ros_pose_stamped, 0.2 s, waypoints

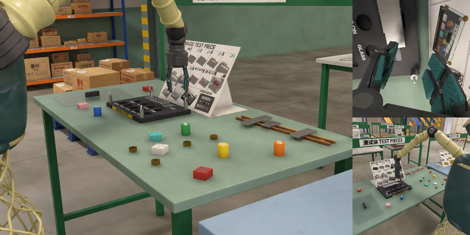R 835 3 105, -1 0 -100, 86 -51 -1, 53. Base. Camera -268 -1333 466, 61 75 -27, 77 -64 -3
pose: {position: {x: 0.8354, y: 0.0028, z: 0.1052}, orientation: {x: -0.870, y: -0.494, z: 0.002, w: 0.003}}
gripper: {position: 0.0527}
base: {forward: 0.0000, left: 0.0000, turn_left: 0.000}

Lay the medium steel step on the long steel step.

pose: {position: {x: 0.8348, y: -0.0600, z: 0.1039}, orientation: {x: -0.914, y: -0.405, z: 0.002, w: 0.000}}
base: {forward: 0.0001, left: 0.0000, turn_left: 0.000}
